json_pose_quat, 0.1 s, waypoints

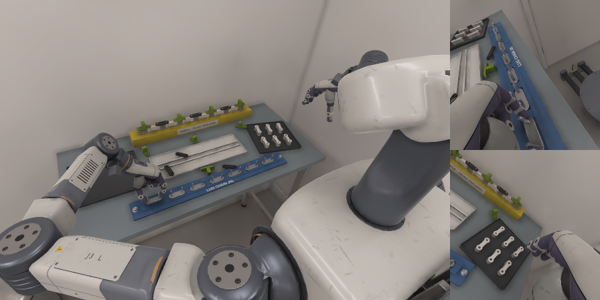R 453 -360 255, 0 0 -100, 100 0 0, 96, tips 15 -12 123, 21 106 124, 4 106 125, -13 107 122, -28 104 102. L 505 230 44, -27 0 -96, 2 100 0, 26, tips 14 -18 124, 15 -74 125, 7 -44 67, -10 -41 60, -22 -41 54. Base. Camera -21 321 712, 62 -41 -67, -49 -87 8
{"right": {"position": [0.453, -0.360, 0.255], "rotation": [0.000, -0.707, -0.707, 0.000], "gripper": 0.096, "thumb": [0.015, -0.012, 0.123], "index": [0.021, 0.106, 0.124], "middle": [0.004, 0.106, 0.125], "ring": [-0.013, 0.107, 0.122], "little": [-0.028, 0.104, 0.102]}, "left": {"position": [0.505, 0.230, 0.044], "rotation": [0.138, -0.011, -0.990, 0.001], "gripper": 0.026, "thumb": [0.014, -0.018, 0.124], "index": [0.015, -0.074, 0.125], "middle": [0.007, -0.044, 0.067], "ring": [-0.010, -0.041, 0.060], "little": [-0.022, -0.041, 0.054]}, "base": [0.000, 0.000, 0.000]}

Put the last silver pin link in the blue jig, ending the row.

{"left": {"position": [0.505, 0.229, 0.042], "rotation": [0.139, -0.010, -0.990, 0.001], "gripper": 0.011, "thumb": [0.014, -0.024, 0.124], "index": [0.015, -0.068, 0.125], "little": [-0.021, -0.041, 0.054]}, "base": [0.000, 0.001, 0.000]}
